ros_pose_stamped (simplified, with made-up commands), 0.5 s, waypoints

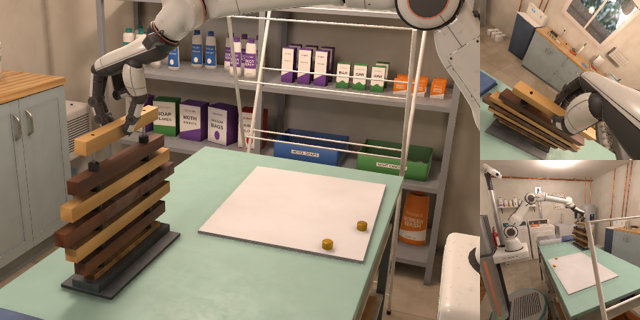R 842 57 317, 8 -3 -100, 100 -2 8, 20, tips 22 46 177, 34 86 178, 9 87 178, -14 61 79, -31 59 73. Base. Camera 221 1047 664, 32 -88 -34, -94 -35 2
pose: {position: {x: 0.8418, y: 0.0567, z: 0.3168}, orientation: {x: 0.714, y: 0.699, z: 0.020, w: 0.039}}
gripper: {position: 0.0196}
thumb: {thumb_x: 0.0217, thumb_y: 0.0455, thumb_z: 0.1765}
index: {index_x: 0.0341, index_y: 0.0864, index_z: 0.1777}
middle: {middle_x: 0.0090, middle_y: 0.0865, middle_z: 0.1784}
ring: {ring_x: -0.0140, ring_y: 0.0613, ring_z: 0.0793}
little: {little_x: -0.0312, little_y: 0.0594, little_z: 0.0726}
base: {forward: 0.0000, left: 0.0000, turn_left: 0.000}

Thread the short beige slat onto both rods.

pose: {position: {x: 0.8397, y: 0.0564, z: 0.3058}, orientation: {x: 0.714, y: 0.698, z: 0.020, w: 0.039}}
gripper: {position: 0.0047}
thumb: {thumb_x: 0.0247, thumb_y: 0.0780, thumb_z: 0.1640}
index: {index_x: 0.0308, index_y: 0.0715, index_z: 0.1723}
middle: {middle_x: 0.0078, middle_y: 0.0686, middle_z: 0.1702}
ring: {ring_x: -0.0143, ring_y: 0.0609, ring_z: 0.0792}
little: {little_x: -0.0307, little_y: 0.0593, little_z: 0.0727}
base: {forward: 0.0000, left: 0.0001, turn_left: 0.000}
